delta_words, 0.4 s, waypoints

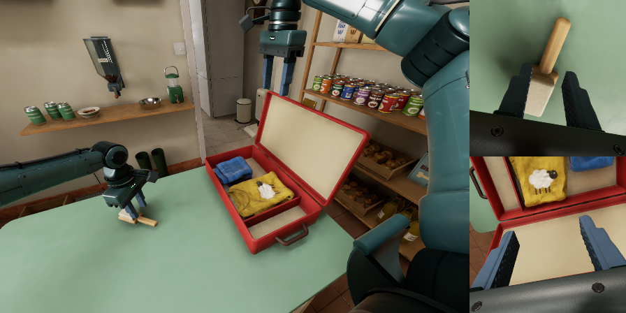R 105 120 480, 0 100 0, -43 0 90, 65. L -304 457 356, 2 100 0, -19 1 -98, 33. Base. Head -26 35. Camera 521, 0 58 81, 100 0 0

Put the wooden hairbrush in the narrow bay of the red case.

R right 0 tipaway 0 L left 1 down 41 cw 7 tipleft 2 open 3 B500500500 E501500
